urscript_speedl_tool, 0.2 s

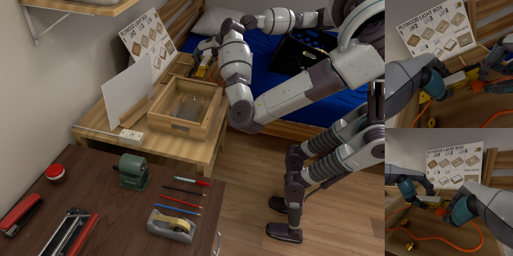R 167 666 1372, -24 76 -60, -95 -7 29, 2, tips 26 43 153, 24 73 155, 9 56 78. L 103 664 1279, 4 98 18, 97 0 -26, 34, tips 22 -38 152, 30 -93 154, 6 -94 154. Base. Camera 764, 3 66 75, 100 -4 0

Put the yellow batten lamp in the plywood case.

speedl(in_tool([0.104, 0.010, -0.083, 0.00, 0.00, 0.00]), a=5) # right
rq_move(255) # right
set_thumb([-0.005, -0.001, -0.002]) # right
set_index([0.000, 0.000, 0.000]) # right
set_middle([0.000, 0.000, 0.000]) # right
speedl(in_tool([-0.010, 0.018, -0.144, 0.00, 0.00, 0.00]), a=5) # left
rq_move(213) # left
set_thumb([0.000, 0.000, 0.000]) # left
set_index([0.000, 0.000, 0.000]) # left
set_middle([0.000, 0.000, 0.000]) # left
set_base([0.000, 0.000, 0.00])
